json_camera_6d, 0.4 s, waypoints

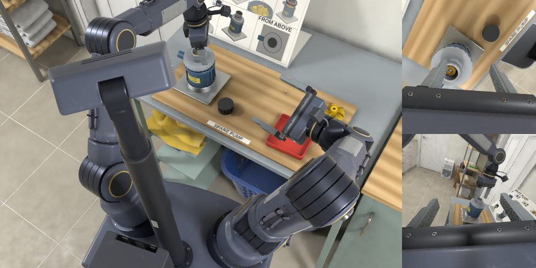R 170 -82 1103, -73 -49 48, 56 -83 0, 110. L 14 -257 1413, 19 55 81, -7 83 -55, 76. Camera 1244, -8 -55 -83
{"right": {"position": [0.170, -0.082, 1.103], "rotation": [-0.401, -0.265, -0.877, 0.557, -0.831, -0.003], "gripper": 0.110}, "left": {"position": [0.014, -0.257, 1.413], "rotation": [0.978, -0.051, -0.201, -0.070, 0.830, -0.553], "gripper": 0.076}}

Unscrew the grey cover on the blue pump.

{"right": {"position": [0.170, -0.082, 1.103], "rotation": [-0.401, -0.264, -0.877, 0.556, -0.831, -0.004], "gripper": 0.110}, "left": {"position": [-0.011, -0.288, 1.440], "rotation": [0.978, 0.114, -0.174, -0.191, 0.821, -0.538], "gripper": 0.076}}
